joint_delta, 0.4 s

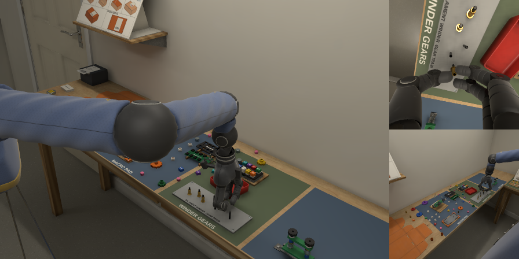R joints 106 54 -120 103 -70 1 101, 765 -419 840, 8 -2 -100, 80 59 6, 1, tips 0 -14 158, 15 11 160, -15 9 159. Torso joints 642. Base. Camera 224 -1321 1699, 37 79 -49, 91 -42 1

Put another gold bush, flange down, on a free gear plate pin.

R484499500496511489498499t500502499i500498499m500500500 B500500500
